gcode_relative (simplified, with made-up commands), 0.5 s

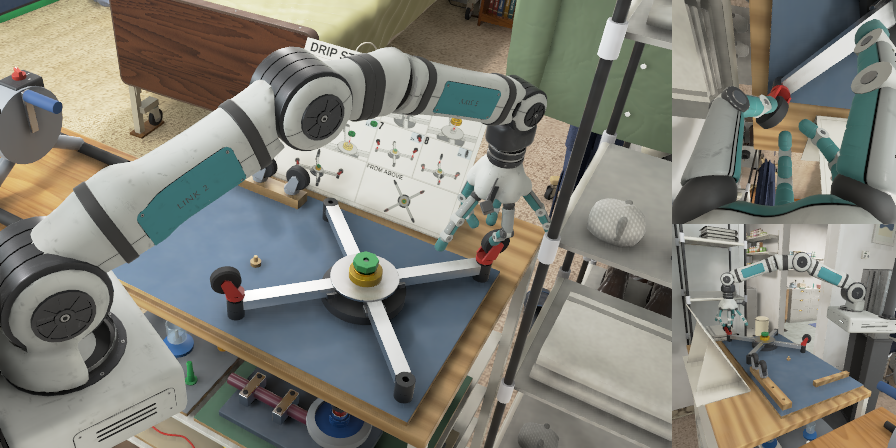R 783 -34 124, 2 2 -100, 40 92 2, 38, tips 0 -27 145, 101 -32 138, 16 22 146, -15 23 146, -101 -32 139. Base. Camera -55 -645 908, 49 61 -62, 80 -60 5

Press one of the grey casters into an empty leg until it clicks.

G91 G1 X-43.5 Y102.4 Z7.9 A-1.2 B-1.4 C-11.5 S42.5
M100 (thumb) 0.0 -0.9 0.5
M100 (index) 5.2 -1.7 -4.3
M100 (middle) 1.0 0.8 0.8
M100 (ring) -1.0 0.4 0.2
M100 (little) -5.6 -1.6 -4.7
